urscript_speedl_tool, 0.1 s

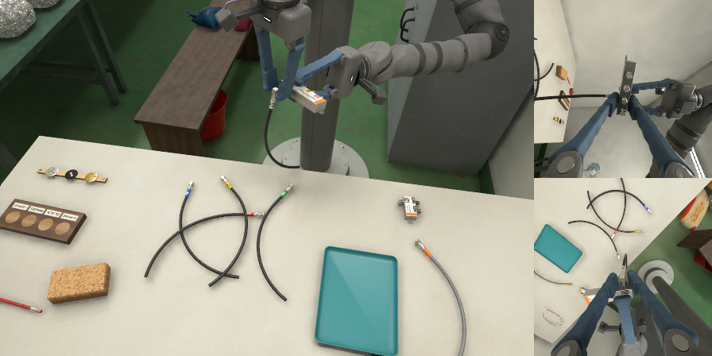R 3 456 574, -3 100 -3, -65 0 76, 18. L 38 471 593, -75 -25 -62, 17 -97 19, 16. Camera 753, -3 78 62, 100 4 0

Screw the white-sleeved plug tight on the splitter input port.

speedl(in_tool([0.000, 0.000, 0.000, 0.00, 0.02, -0.06]), a=5) # right
rq_move(217) # right
speedl(in_tool([0.001, -0.014, 0.000, -0.01, 0.00, -1.74]), a=5) # left
rq_move(254) # left
